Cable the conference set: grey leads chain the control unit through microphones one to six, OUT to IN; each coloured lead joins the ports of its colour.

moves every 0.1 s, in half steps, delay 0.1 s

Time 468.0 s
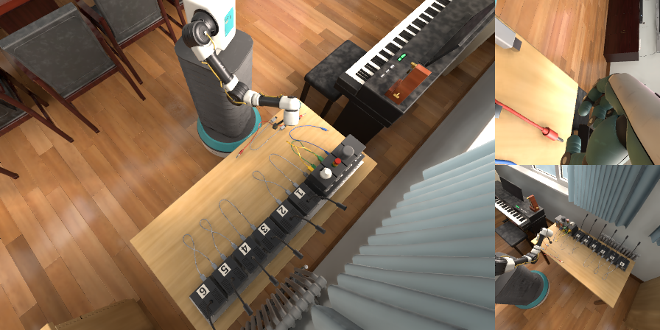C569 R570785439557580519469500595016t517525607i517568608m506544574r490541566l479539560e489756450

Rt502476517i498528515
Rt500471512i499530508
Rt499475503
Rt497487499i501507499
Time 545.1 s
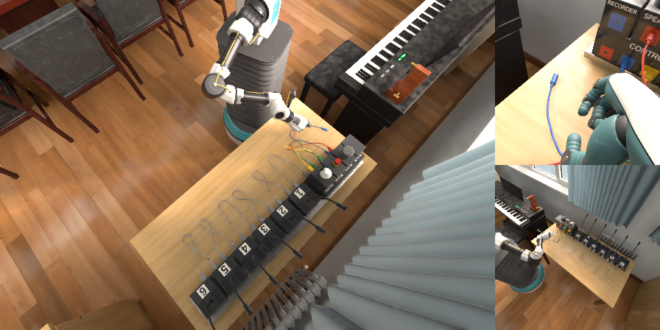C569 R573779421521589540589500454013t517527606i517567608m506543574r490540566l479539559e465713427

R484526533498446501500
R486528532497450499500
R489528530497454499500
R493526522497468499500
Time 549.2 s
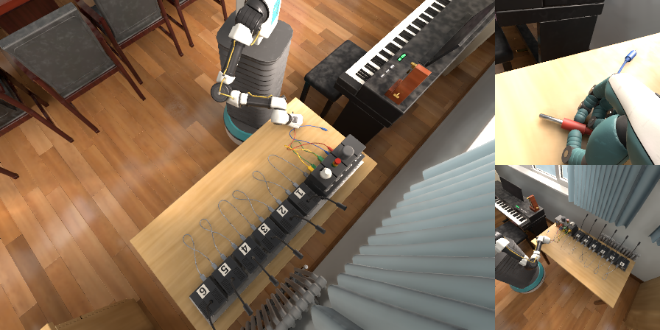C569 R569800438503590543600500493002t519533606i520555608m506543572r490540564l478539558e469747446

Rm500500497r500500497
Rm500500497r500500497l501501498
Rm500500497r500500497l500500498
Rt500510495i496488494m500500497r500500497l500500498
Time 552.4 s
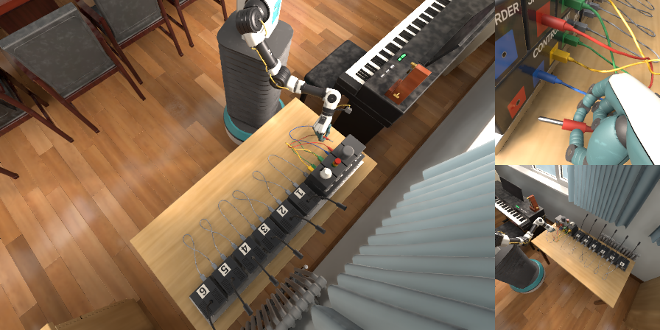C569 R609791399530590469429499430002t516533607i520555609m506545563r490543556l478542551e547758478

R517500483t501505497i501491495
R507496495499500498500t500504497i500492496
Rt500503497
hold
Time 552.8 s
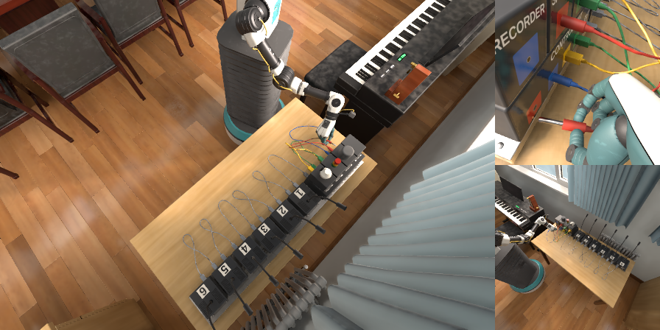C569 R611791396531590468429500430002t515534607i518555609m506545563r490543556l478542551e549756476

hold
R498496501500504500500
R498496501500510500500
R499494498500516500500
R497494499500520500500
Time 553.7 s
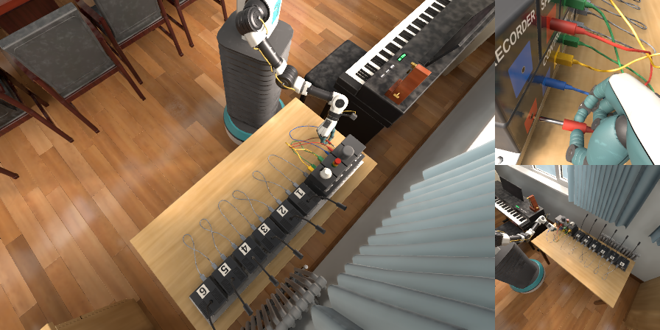C569 R611791396526590465420500441002t515534607i518555609m506545563r490543556l478542551e554752474

hold
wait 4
R498494501
hold
hold
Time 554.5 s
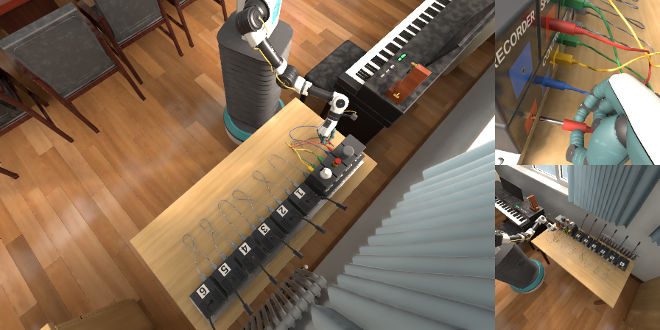C569 R611791396526590465419500441002t515534607i518555609m506545563r490543556l478542551e554752474

hold
R499496503501502502500
R501494502503504505500
R504494499505506507500
R508494497506504505500
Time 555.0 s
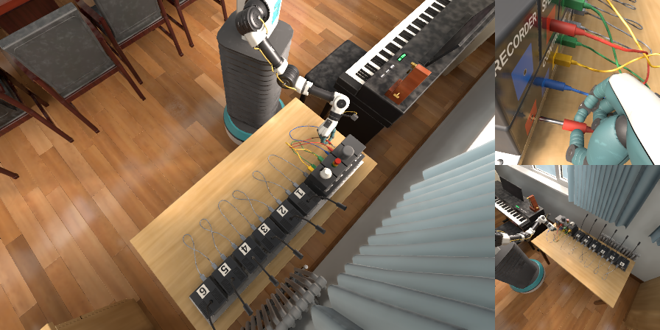C569 R611790395523591466418499443002t515534607i518555609m506545563r490543556l478542551e556750473

R508496494
R505496494501502502500
R505496494
R507494495500500500500
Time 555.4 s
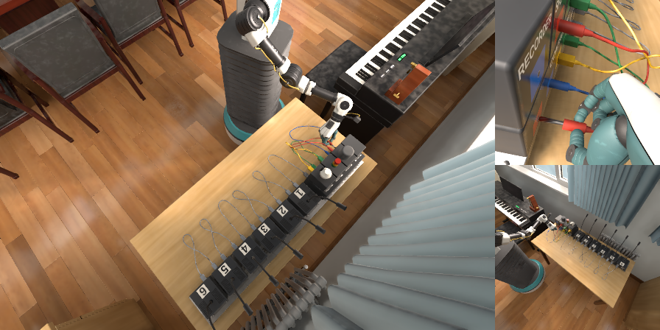C569 R612790394521592467417498444002t515534607i518555609m506545563r490543556l478542551e558747471

R505494497
hold
hold
R499496503
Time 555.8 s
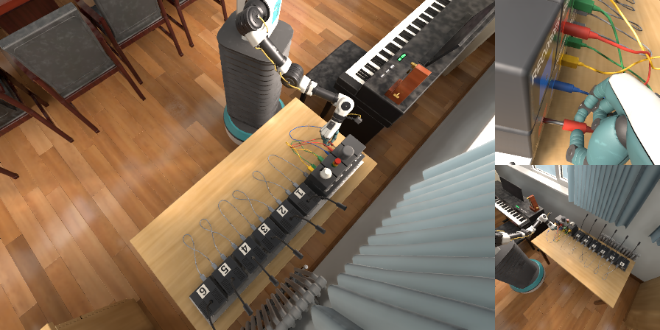C569 R613790393521592467417499444002t515534607i518555609m506545563r490543556l478542551e559746470

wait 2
R507498495
R510498490
R505496494
R499496503t501504497i502491495
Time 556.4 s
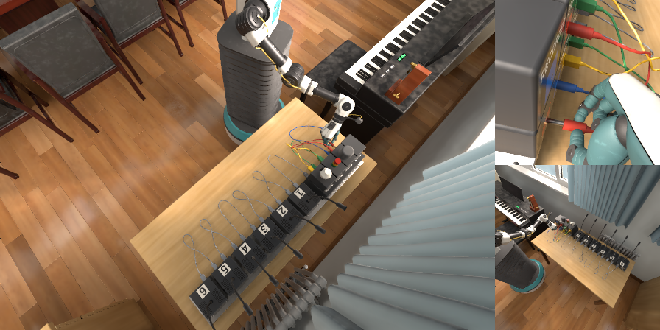C569 R614791392521592467417499444001t515534607i518555609m506545563r490543556l478542551e560744469

R502496499t502505497i502490494
R507498495t501506496i502489493
R510496490t502507496i503488493
R514494488t502508495
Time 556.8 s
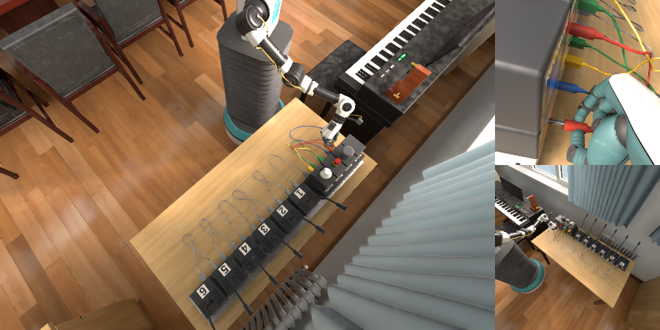C569 R614791392521592467417499444001t514534606i522555608m506545563r490543556l478542551e561742469

R514494488t503509495i500487492
R512494489i503486491
hold
Ri502486492
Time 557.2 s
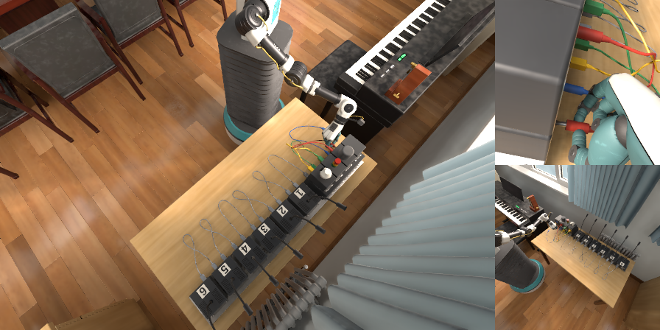C569 R616790390521592467417499444000t513535606i519555608m506545563r490543556l478542551e563740467

R505496497
hold
hold
R504496499t504507497i502489494
R502496503t501502499i500496498
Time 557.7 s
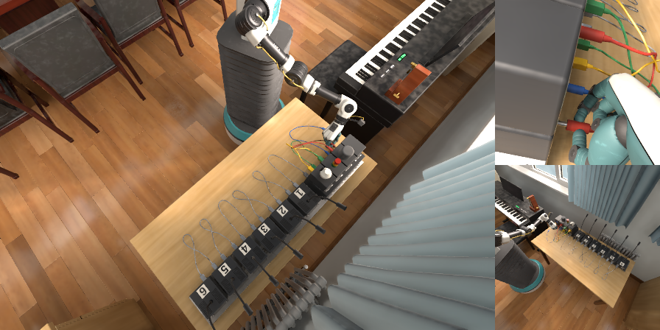C569 R616790390521592467417499444000t513535606i519555608m506545563r490543556l478542551e563740467

R501496504t500499500i500501500
R501498504t500496500i500503500
Rt500494500i500504500
R499498506498500501500t502492500i499509499m500499505r500498504l500498504
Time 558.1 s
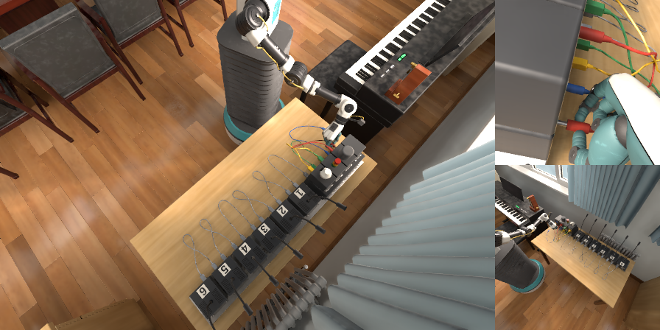C569 R616790390521592467417499444005t512532606i518558608m506545563r490543556l478542551e563740468

R496496508497498499500t504497500i499508499m500498507r500499504l500499503
R492496510495494496500t504501500i499504499m500499507r500498507l501498505
R489498512492486491500m500500506l501500503
R487498514488482489500i500499500r500499505l500500503
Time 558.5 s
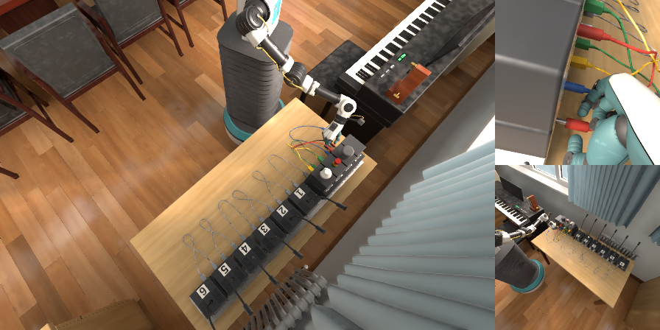C569 R616790391523591466419499442011t516528606i517566607m506543570r490541562l478539556e559745470

R486500515488482489500r500500502l500500502
R486500515488482489500t501500500m500501501r500500502
R489500512490486492500l500500501
R491498508493490493500m500500501l500500501
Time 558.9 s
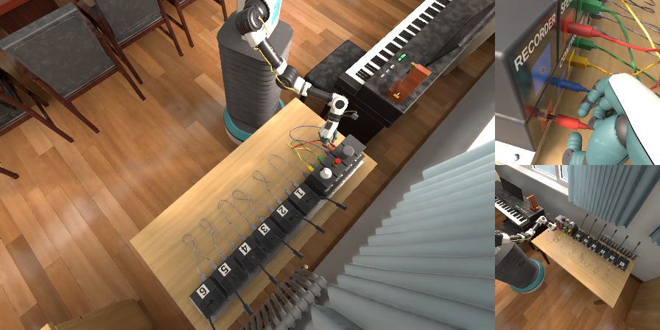C569 R614791394534586463426499432011t517529606i517565608m506543573r490540566l478540558e550755475

hold
hold
hold
Rt500505500i501495500
hold
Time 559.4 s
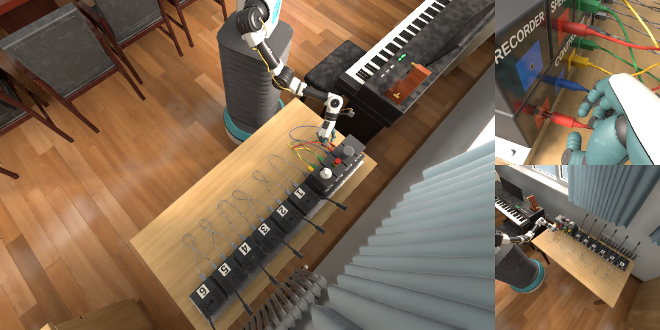C569 R613791394537585462428500430010t518529606i518565608m506543574r490540566l478540559e548757476

Ri501495500
Ri500495500
Rt500501500i500495500
Rt500502500i500495500
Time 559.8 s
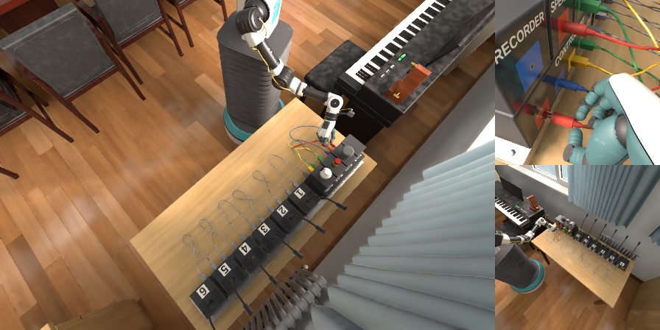C569 R613791394537585462428500430002t518534606i518558608m506543574r490540566l478540559e548757476

Rt500503500i501495500
Rt500503500i500499500
Rt500500499i500498499
Rt501505497i501494496m500500498r500500498l501500499
Rt501508495i502490494m500500497r500500497l501500497
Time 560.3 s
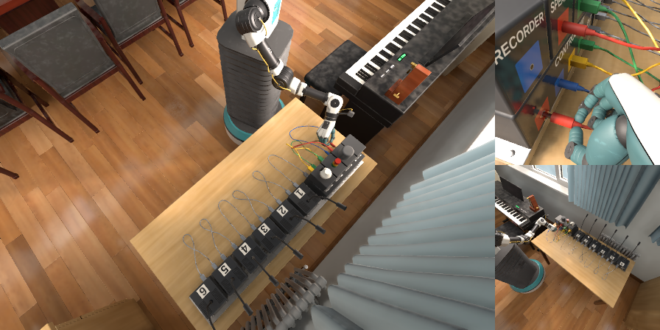C569 R613791394537585462428500430000t517535606i519555608m506543574r490540566l478540559e548757476

R499496503t501510495i502489494m500500497
Rm500500497r500500497l500500498
R505494497500502500500m500500497r500500497l500500498
R511492492500504500500m500500497l500501498
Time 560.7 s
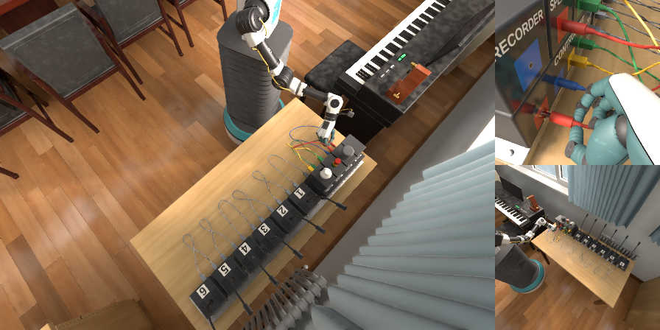C569 R613791394536585462428500431000t518537605i522554608m506543570r491540562l479540556e549757476

R520492484499508498500t501509496m500500497r500500497l501501498
R527490479499510498500
R528486478499510498500m500500497r499501497l500501498
R530482479499508498500
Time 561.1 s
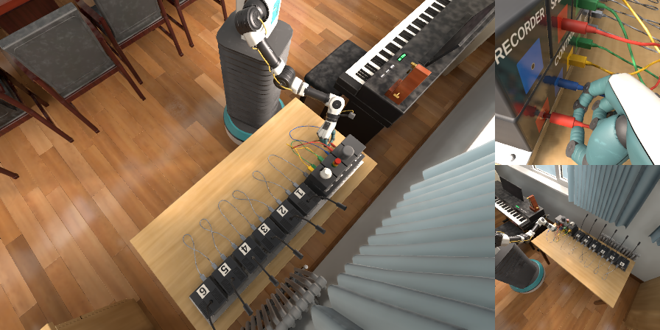C569 R614792393533586460424499435000t516538605i522551605m506543566r491540559l479541553e553753474

R531480481498506497500
R529480485t505508496m500501498r500501498l500500499
R525480487
R524478486
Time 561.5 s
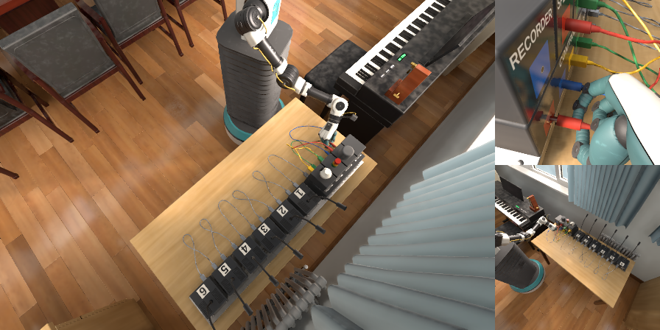C569 R615792391532585459421500438000t511540603i522552607m506544564r490541557l478541552e555750473

R524478486t508506499m500501499r500502499
hold
hold
R523482484
R523484481
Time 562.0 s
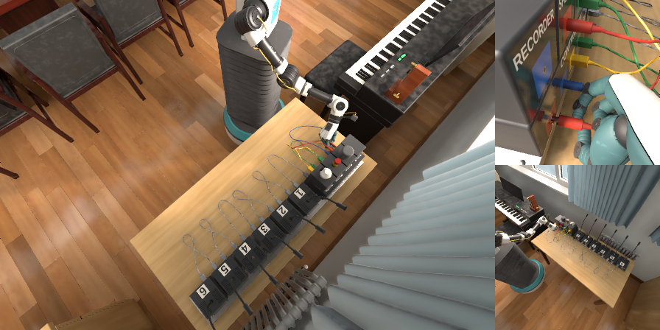C569 R615792391532585459421500438000t510540603i522552607m506545562r490543556l478541551e555750472

hold
R520484486
hold
hold
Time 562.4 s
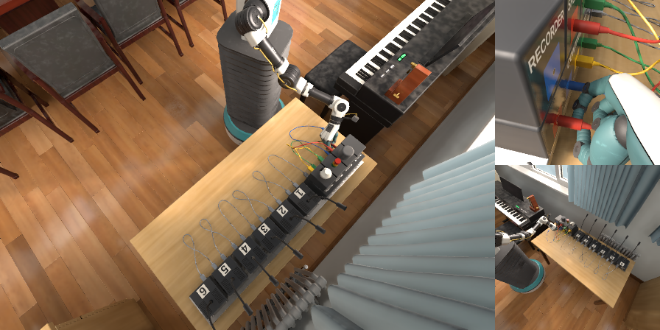C569 R617793389532585459421500438000t510541603i522552607m506545562r490543556l478541551e556749471

hold
R510488498500500500500t507506498i499491495
R506492501t506502500i498495497m500499503r500499502l500500501
R503494505t505494503i498506500m500499506r500499503l501497503
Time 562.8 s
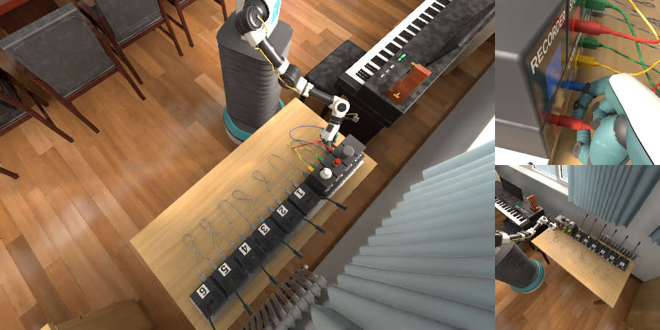C569 R617793390532585459421500438000t511541603i520552607m506545562r490543556l478541551e556749471

R502494506t504489503i498514500m500497508r500498508l501497506
R497484509t504487504i498514500m500499509r500498505l501499506
R487472514t505490502i499510500m500500507r500499504l500501504
R473454528t503496500i500503500m500502507r500500504l500500503
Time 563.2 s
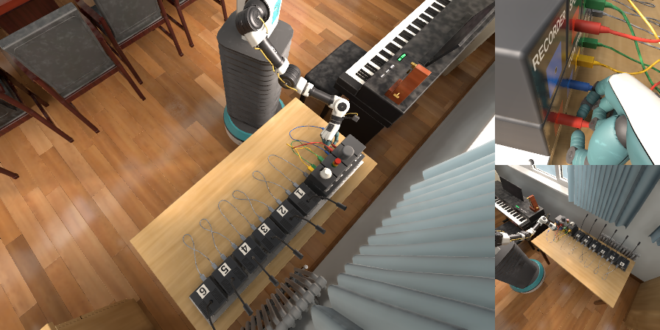C569 R617791391533585459422500438010t515529607i517566607m506543572r490541563l479539558e555750473

R461440542501498502500m500501502r500500503
R450438551502488503500
R445448550503480505500m500500498
R454468539503478505500
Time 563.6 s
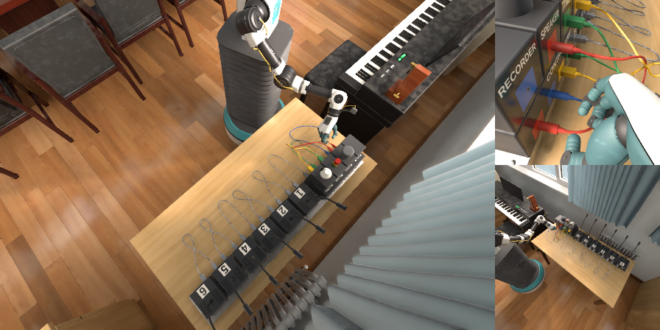C569 R609781398533586461424500435014t518527606i518567607m506544575r490540566l479539560e547759479

R469480526503480505500
R486492512
hold
R499496503
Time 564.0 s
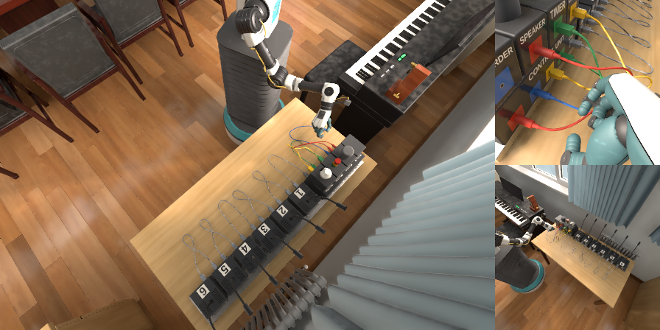C569 R604779402535588467432500427014t518527606i518567607m506544574r490540566l479539560e542762481

R499494503500500500500
hold
hold
B498503502
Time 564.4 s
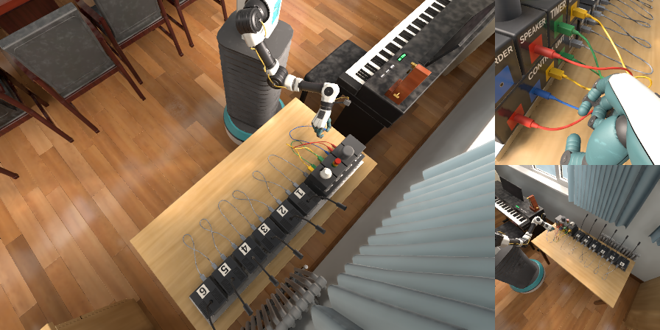C569 R604778402535588467432500427014t518527606i518567607m506544574r490540566l479539560e542762481

B491511507
B482522515
B476529520
B475531521
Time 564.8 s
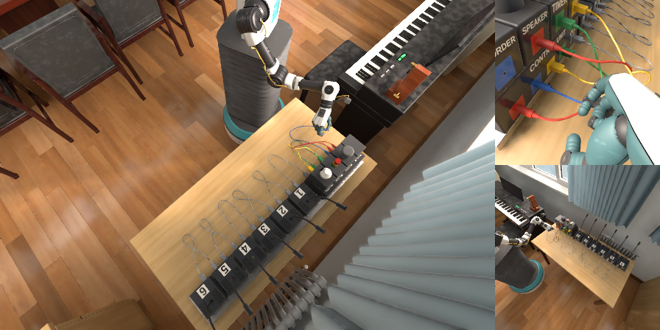C569 R606779411536588468434500425014t518527606i518567607m506544574r490540566l479539560e542762492

B480525517
B489514510
hold
hold
